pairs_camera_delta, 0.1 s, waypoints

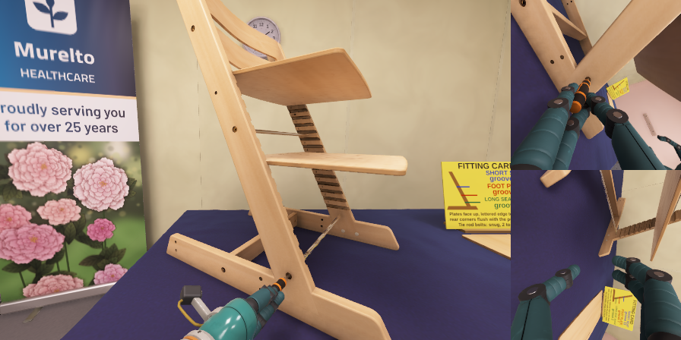R 422 109 262, -17 38 91, -11 -92 37, 46, tips 0 -32 145, 12 31 147, -12 32 146. L 28 203 349, 55 1 83, 41 -87 -27, 0, tips 0 -8 148, 12 -35 158, -12 -8 155. Base. Head 5 7. Camera 363, 0 -99 -13

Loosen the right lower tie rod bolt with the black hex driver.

R: position x=+0 y=+0 z=+1 rotation rx=+0.7 ry=+0.0 rz=+0.0 grip=+1 thumb thumb_x=+0 thumb_y=+0 thumb_z=+0 index index_x=+0 index_y=+0 index_z=+0 middle middle_x=+0 middle_y=+0 middle_z=+0 | L: position x=+0 y=-3 z=+5 rotation rx=-3.4 ry=+0.6 rz=-6.1 thumb thumb_x=+0 thumb_y=-31 thumb_z=-26 index index_x=-1 index_y=+60 index_z=-18 middle middle_x=+0 middle_y=+0 middle_z=+0 | base forward=+0 left=+0 turn_left=+0.0 | head pan=-0.1 tilt=+0.0
